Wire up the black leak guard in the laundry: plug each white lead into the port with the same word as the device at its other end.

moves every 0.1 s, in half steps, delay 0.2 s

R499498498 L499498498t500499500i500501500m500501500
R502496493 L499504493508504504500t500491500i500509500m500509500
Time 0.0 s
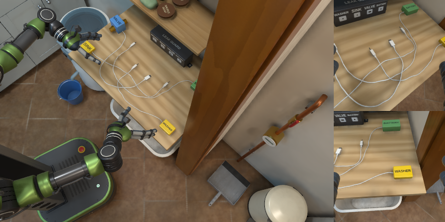C569 R476761340560556557571495430126t500425646i512574647m488574647e379709260 L425761426583555502511486402126t500575645i512426647m488426647e341711367

R510492484497502500500 L500514484520512509500t500488500i500512500m500512500
R517488470494504499500 L501524476537522513500t500489500i500511500m500511500
R524484460492504499500 L499532470552532519500t500489500i500511500m500511500
R526484453492506499500 L497534468560538523500t500489500i500511500m500511500
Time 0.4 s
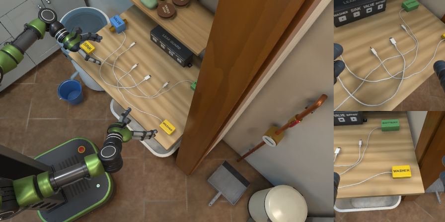C569 R477760339561556556571494430126t500425646i512574647m488574647e379709260 L425762425582558503508494400112t500565646i512436647m488436647e340711366

R529482447490506498500 L493530470563542523500t500489500i500511500m500511500
R528482446489508499500 L491524474565546522500t500489500i500511500m500511500
R525484446489508499500 L489518481565548522500t500489500i500511500m500511500
R524484444488508502500 L487512485562548521500t500489500i500511500m500511500
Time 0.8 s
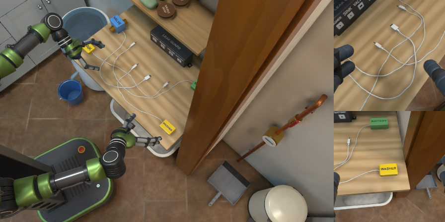C569 R482757330563559551569490428126t500425646i512574647m488574647e378709262 L425769420575566507483529406086t500552646i512449647m488449647e339711363

R521484441488508502500 L485506489562548521500t500489500i500511500m500511500
R520484439488508502500 L485498492561550520500t500489500i500512500m500512500
R517484439488510502500 L485492494559552521500t500488500i500512500m500512500
R516484438487510500500 L485486497559552521500t500488500i500512500m500512500
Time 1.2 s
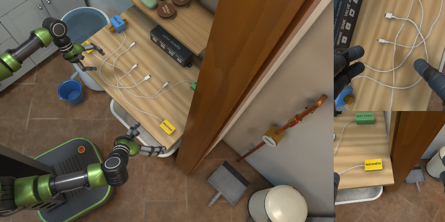C569 R486755320564563544565485426126t500425646i512574647m488574647e378709263 L423771417569571512453557433060t500539646i512462647m488462647e336711359

R516484438487510503500 L486480499559552524500t500496499i500503499m500503499
R513486434487510503500 L486474502559552524500t500489497i500509498m500509498
R512486433487512503500 L485468504559552524500t500497499i500502499m500502499
R509486433487512503500 L481462505556552526500t500490498i500508499m500508499
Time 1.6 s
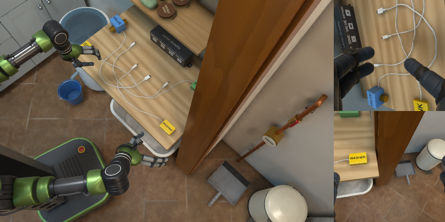C569 R490752309566566536561480423126t500425646i512574647m488574647e378709265 L420769417564575517429566475038t500528645i512473646m488473646e331710357

R507484430485514504500 L478458505556552529500t500500501i500501501m500502501
R502484428485514504500 L474450506555550535500t500495499i500504500m500504500
R501484426487514506500 L472446507556548536500t500488496i500510497m500510497
R499484423485514507500 L471436509556544536500t500503501i500499500m500499500
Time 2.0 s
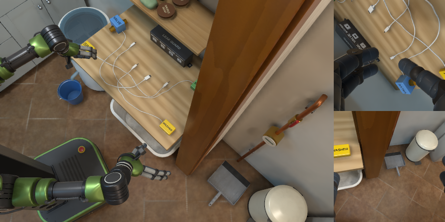C569 R491750297566570525556475421126t500425646i512574647m488574647e378709266 L417762419558578524418554522026t500521644i512478646m488478646e327710355

R497482422485516507500 L469428510556542539500m500496501
R494484427487516506500 L472426510552536537500i500494502
R493486438488514505500 L476434509544530531500
R494490458493510504500 L484454506531518521500
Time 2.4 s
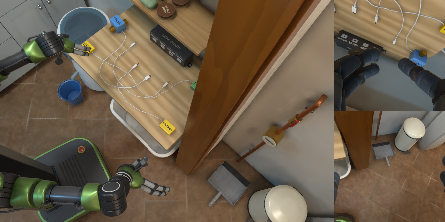C569 R491747283565575513550471419126t500425646i512574647m488574647e378710268 L412751420547581536421520558025t500522645i512479646m488479646e321709355

R496494477 L493476504
R498498491498502501500
L498498501503500500500
hold
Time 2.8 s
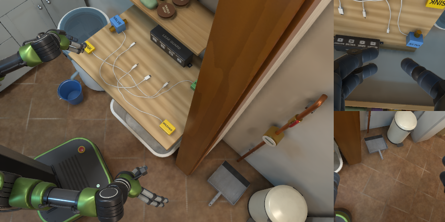C569 R491746276564576507546468417126t500425646i512574647m488574647e378709269 L409743422541579545426500568029t500524645i512478646m488478646e318708356

hold
hold
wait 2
R497498500 L496500498
hold
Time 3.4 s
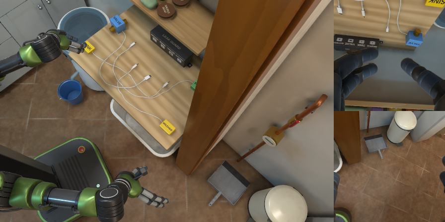C569 R491746276564576506546468417126t500425646i512574647m488574647e378710269 L409743422541579546426500568029t500524645i512478646m488478646e318708356

hold
R497498500
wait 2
B501499500
B506496500
B515490500
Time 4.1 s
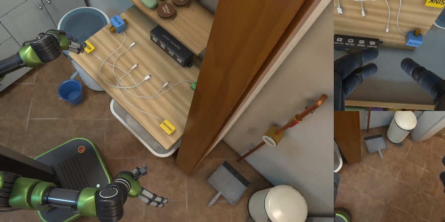C569 R491746276564576506546468417126t500425646i512574647m488574647e378709269 L409743422541579546426500568029t500524645i512478646m488478646e318708356

B525483500
B534476500
B542471500
B548467500
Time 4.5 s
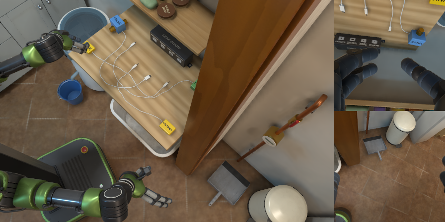C569 R496745275565576506546468417126t500425646i512574647m488574647e385709268 L414743421542578546426500568029t500524645i512478646m488478646e325708355

B552465500
B554464500
B553464500
B551466500
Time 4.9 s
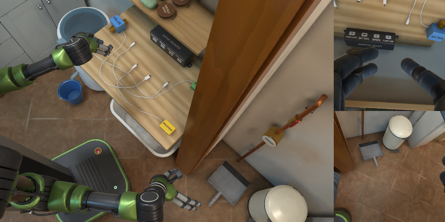C569 R522746273564576506546468417126t500425646i512574647m488574647e410709266 L440743419541579546426500568029t500524645i512478646m488478646e349708353

B546469500
B540472500
B533477500
B524484500
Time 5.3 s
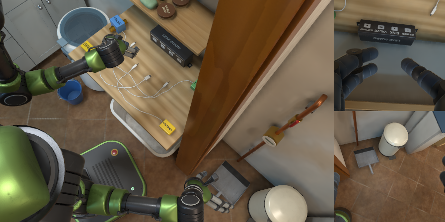C569 R549746271564577506546468417126t500425646i512574647m488574647e436709264 L467743417541579546426499568029t500524645i512478646m488478646e375708351

B514491500
hold
hold
hold
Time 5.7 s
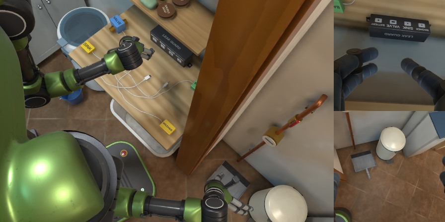C569 R562746269564577507546469417126t500425646i512574647m488574647e449709263 L481743415541579546426499568029t500524645i512478646m488478646e388708349

hold
hold
hold
hold
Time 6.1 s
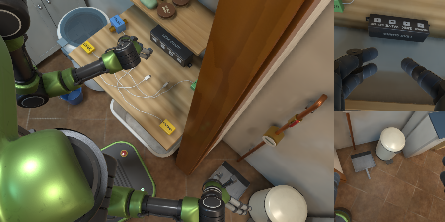C569 R560745270564576506546468417126t500425646i512574647m488574647e449709263 L479743416542579546426500568029t500524645i512478646m488478646e388708350

hold
hold
hold
R497504500 L497504500
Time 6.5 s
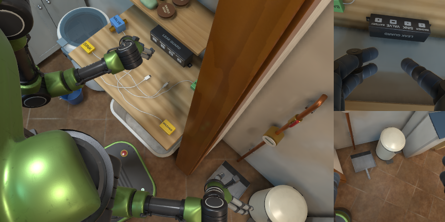C569 R562746270564577506546468417126t500425646i512574647m488574647e449709263 L480743416541579546426499568029t500524645i512478646m488478646e389708350

R500516500e500516500 L500516500e500516500
R500530500e500532500 L500530500e500532500
R499546498e500546500 L499544498e500546500
R499556498e500550500 L499556498e500550500
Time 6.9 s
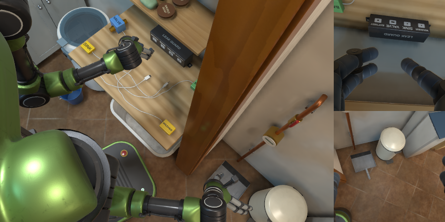C569 R561747270564576506546468417126t500425646i512574647m488574647e449710263 L480744416541579546426500568029t500524645i512478646m488478646e389708350

R497558500e500550500 L497560500e500550500
R497554500e500550500 L497556500e500550500
R497550500e500550500 L497550500e500550500
R499550498e500550500 L499548498e500550500
